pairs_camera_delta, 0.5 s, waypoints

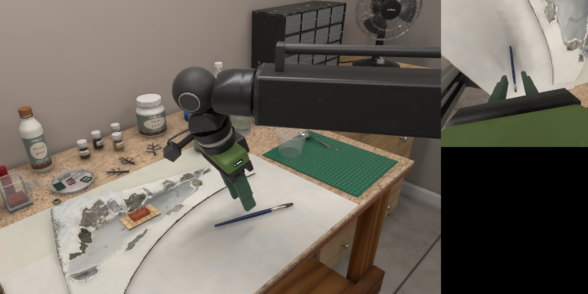R 44 101 709, 33 74 59, -49 -39 77, 36. Camera 482, -3 -88 -47

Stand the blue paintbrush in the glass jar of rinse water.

position x=+1 y=+36 z=+19
